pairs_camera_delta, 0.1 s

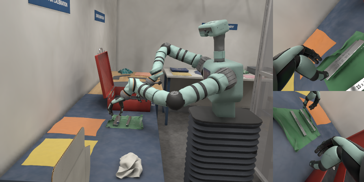R 46 62 1626, 4 97 24, -98 9 -20, 24, tips 13 21 104, 18 58 105, 3 58 105. L -117 132 1429, -3 97 23, 100 5 -7, 34, tips 13 -16 105, 18 -63 106, 3 -63 105. Base. Camera 528, 4 -97 -23

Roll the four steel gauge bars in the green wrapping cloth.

R: position x=+0 y=+0 z=+0 grip=+1 thumb thumb_x=+0 thumb_y=+0 thumb_z=+0 index index_x=+0 index_y=+0 index_z=+0 middle middle_x=+0 middle_y=+0 middle_z=+0 | L: position x=-8 y=+0 z=+29 rotation rx=-0.4 ry=-0.6 rz=+0.2 grip=+5 thumb thumb_x=+0 thumb_y=+3 thumb_z=+0 index index_x=+0 index_y=-3 index_z=+0 middle middle_x=+0 middle_y=-3 middle_z=+0 | base forward=+0 left=+0 turn_left=+0.0
